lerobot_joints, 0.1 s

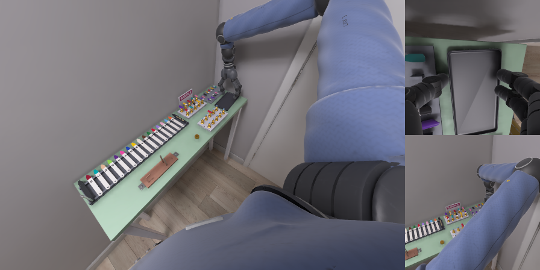R joints 120 44 -141 84 -74 22 -85, 798 -554 33, -13 -12 -98, -88 -44 17, 80, tips 0 -52 176, 15 50 178, -15 51 178. Torso joints 600. Base. Camera 127 -39 571, 58 -27 -77, -42 -91 0
{"j1.pos": 119.5, "j2.pos": 44.2, "j3.pos": -140.9, "j4.pos": 83.9, "j5.pos": -73.8, "j6.pos": 21.9, "j7.pos": -84.8, "grip.pos": 52, "thumb_x.pos": 0.0, "thumb_y.pos": -51.8, "thumb_z.pos": 176.5, "index_x.pos": 15.2, "index_y.pos": 50.5, "index_z.pos": 177.7, "middle_x.pos": -15.2, "middle_y.pos": 50.8, "middle_z.pos": 178.0, "t1.pos": 600.4, "forward.pos": 0.0, "left.pos": 0.0, "turn_left.pos": 0.0}

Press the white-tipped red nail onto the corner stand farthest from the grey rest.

{"j1.pos": 119.7, "j2.pos": 44.7, "j3.pos": -141.0, "j4.pos": 84.4, "j5.pos": -73.8, "j6.pos": 21.6, "j7.pos": -84.8, "grip.pos": 52, "thumb_x.pos": 0.0, "thumb_y.pos": -51.3, "thumb_z.pos": 176.1, "index_x.pos": 15.2, "index_y.pos": 50.5, "index_z.pos": 177.7, "middle_x.pos": -15.2, "middle_y.pos": 50.7, "middle_z.pos": 178.1, "t1.pos": 600.4, "forward.pos": 0.0, "left.pos": 0.0, "turn_left.pos": 0.0}
